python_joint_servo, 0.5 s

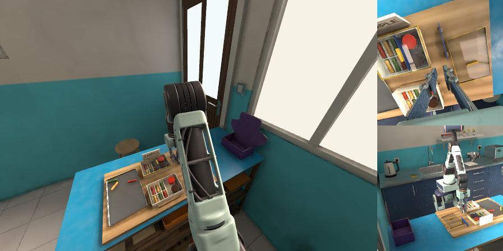R joints 10 34 -5 95 4 52 -15, 535 -118 104, -1 1 -100, -1 -100 -1, 20. Torso joints 347. Base. Camera -2 91 687, 75 -42 -51, -49 -87 0
arm.servo_j([0.172, 0.600, -0.081, 1.661, 0.064, 0.900, -0.270])
arm.gripper.move(0.020)
torso.move(0.347)
base.move(0.000, 0.000, 0.000)

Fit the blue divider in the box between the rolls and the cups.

arm.servo_j([0.216, 0.807, -0.076, 1.341, 0.077, 1.002, -0.292])
